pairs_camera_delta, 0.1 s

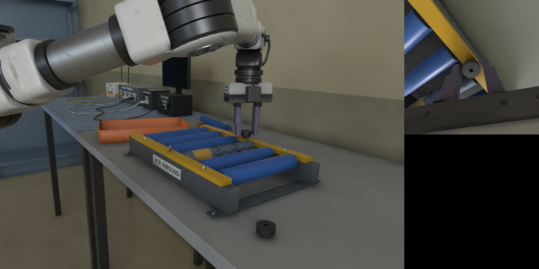R 112 -10 753, -1 97 22, 98 -4 22, 34. Base. Camera 1043, 2 -97 -24

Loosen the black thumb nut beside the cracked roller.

position x=+0 y=-1 z=+0 rotation rx=-0.1 ry=+10.4 rz=+2.6 grip=-12
